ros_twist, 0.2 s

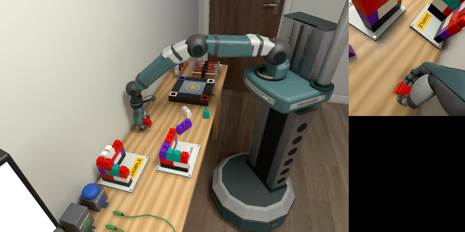R 628 -217 34, -44 -41 -80, 59 54 -60, 27, tips 15 25 124, 21 66 125, 5 68 124. Base. Camera 765 744 845, -23 -74 -63, -94 34 -6

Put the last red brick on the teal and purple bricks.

twist: {linear: {x: -0.004, y: 0.002, z: 0.011}, angular: {x: 0.00, y: 0.00, z: 0.00}}
gripper: {position: 0.012}
thumb: {thumb_x: 0.000, thumb_y: 0.000, thumb_z: 0.000}
index: {index_x: 0.000, index_y: 0.000, index_z: 0.000}
middle: {middle_x: -0.001, middle_y: -0.001, middle_z: 0.005}
cmd_vel: {linear: {x: 0.000, y: 0.000}, angular: {z: 0.00}}
